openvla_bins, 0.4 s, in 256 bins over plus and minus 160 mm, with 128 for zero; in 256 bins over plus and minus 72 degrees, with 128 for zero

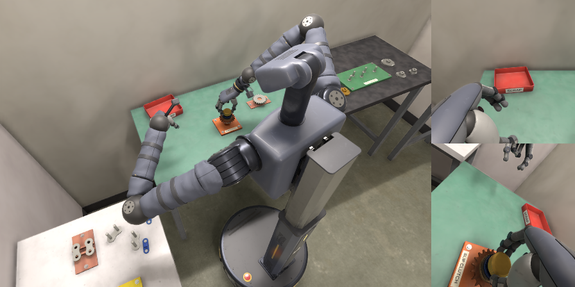R 58 -163 1324, 3 63 78, -99 13 -7, 35, tips 15 21 124, 24 71 125, 6 72 125, -10 42 57, -22 42 51. L -196 -94 1181, 39 23 89, 72 53 -45, 50, tips 15 -15 124, 24 -79 126, 7 -80 125, -10 -40 66, -21 -39 60. Base. Camera 1031, -3 -63 -78

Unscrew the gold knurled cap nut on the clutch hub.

128 129 128 127 112 108 53 127 128 128 128 128 128 128 128 128 128 129 128 128 128 128 128 128 128 128 128 128 132 128 128 128 128 128 128 128 128 128 128 128 128 128 128 128 128 128 128
